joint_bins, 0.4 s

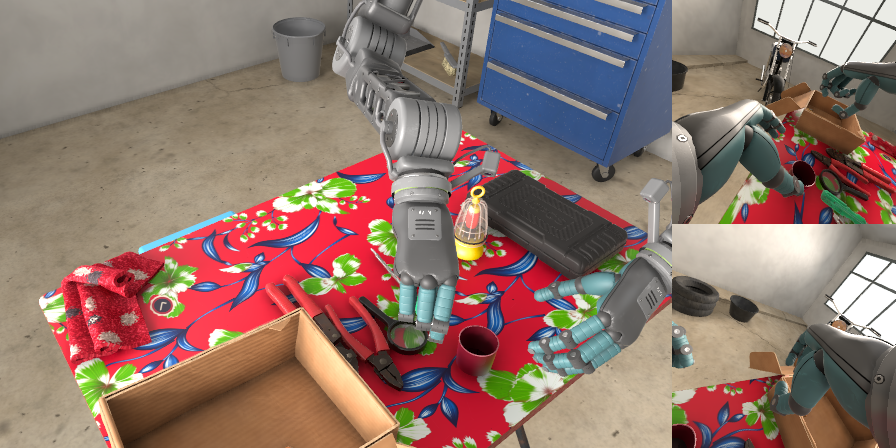R joints 26 18 -29 89 16 -52 17, 658 -130 159, 25 10 -96, 94 22 27, 16, tips 17 25 107, 17 69 108, 6 44 74, -10 41 66. L joints 19 22 -40 88 48 -29 43, 563 -6 113, 1 -81 -59, -100 -1 0, 78, tips 15 0 125, 21 -93 125, 4 -93 125, -13 -94 122. Torso joints 399. Base. Camera 1099 -98 658, -74 -24 -63, -31 95 0

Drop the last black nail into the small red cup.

done
